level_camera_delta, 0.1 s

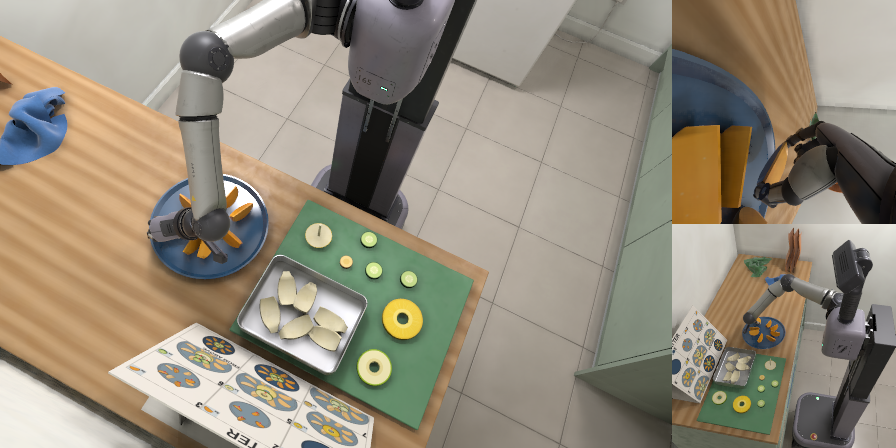R -280 969 431, -18 81 56, -95 0 -31, 38, tips 13 5 104, 13 73 105, 5 38 54, -8 35 49. Base. Camera 1016, 9 90 42, 100 -10 0

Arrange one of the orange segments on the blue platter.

R500503500500500500485t500506500i500493500m500500500r500500500 B500500500
